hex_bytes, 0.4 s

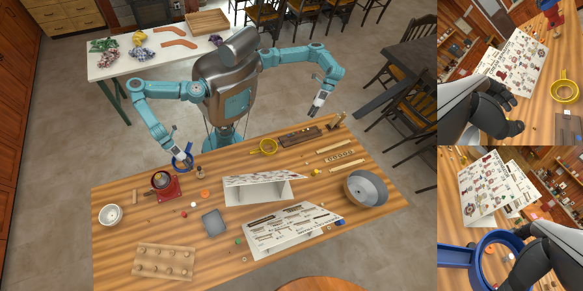R -210 982 462, 0 100 0, 72 0 -69, 96, tips 15 -19 119, 21 113 121, 5 109 124. L 510 897 725, 0 100 0, 44 0 90, 28, tips 15 -26 124, 24 -68 125, 6 -68 125. Base. Camera 1233, -1 87 49, 100 2 0

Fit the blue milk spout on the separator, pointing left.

5F17727047FA7FFB7C000800800800800800800800800800800800800800800800B69800800800800800800800800800800800800
